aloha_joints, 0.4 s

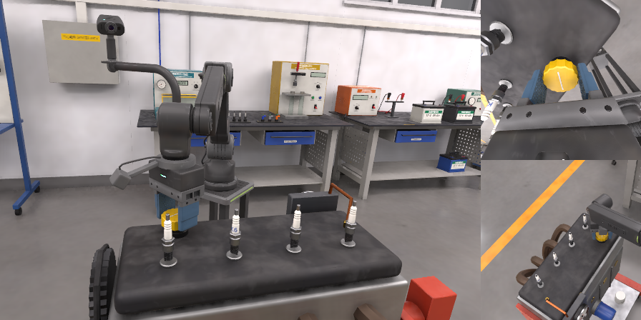R joints -30 35 69 0 75 -139, 478 223 37, 0 0 -100, -19 -98 0, 55. Camera 898 594 330, -83 -47 -30, -51 86 5
[-0.528, 0.616, 1.212, 0.003, 1.311, -2.424, 0.58]

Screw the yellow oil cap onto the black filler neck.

[-0.529, 0.622, 1.224, 0.002, 1.295, -2.160, 0.48]
